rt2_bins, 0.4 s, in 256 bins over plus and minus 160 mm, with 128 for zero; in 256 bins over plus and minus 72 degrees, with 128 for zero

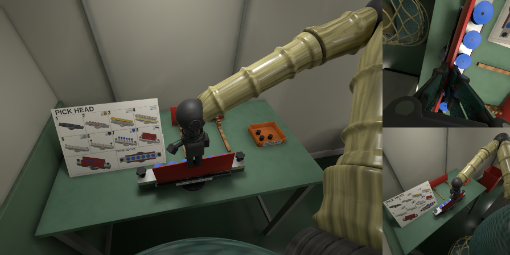R 488 -189 1026, 4 -6 -100, 98 -19 5, 6. Base. Head -22 44. Camera 127 -32 1576, 67 -27 -70, -37 -93 0

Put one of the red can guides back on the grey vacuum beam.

0 126 129 125 128 129 128 254 128 128 128 128 128
